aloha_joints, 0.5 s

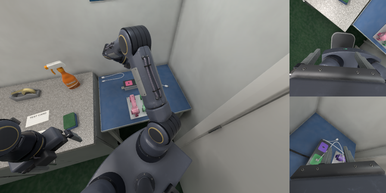R joints -1 45 -16 78 -52 92 89, 443 -437 205, -51 -62 -60, -80 8 60, 36. L joints -35 -6 4 121 -15 78 45, 252 125 308, 0 0 -100, 2 -100 0, 110. Torso joints 537. Base. Head -45 58. Camera 21 -49 737, 38 -38 -85, -71 -71 0
[-0.615, -0.107, 0.066, 2.120, -0.270, 1.363, 0.785, 1.00, -0.021, 0.779, -0.278, 1.359, -0.903, 1.612, 1.558, 0.33, 0.537, 0.000, 0.000, 0.000, -0.785, 1.008]

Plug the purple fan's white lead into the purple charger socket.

[-0.616, -0.107, 0.066, 2.120, -0.271, 1.363, 0.786, 1.00, 0.158, 0.659, -0.211, 1.442, -0.927, 1.575, 0.834, 0.33, 0.537, 0.000, 0.000, 0.000, -0.783, 1.006]
